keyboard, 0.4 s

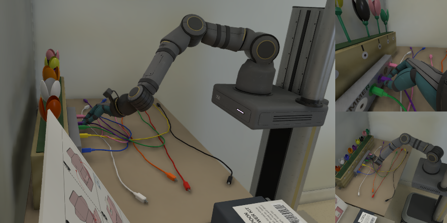R -235 378 904, -71 64 -28, -36 1 93, 0, tips 13 31 104, 13 50 105, 6 38 53. Base. Camera 413, 3 33 94, 100 -10 0

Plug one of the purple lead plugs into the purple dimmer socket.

> a4 r1 s3 thumb 0 -1 1 index 0 1 1
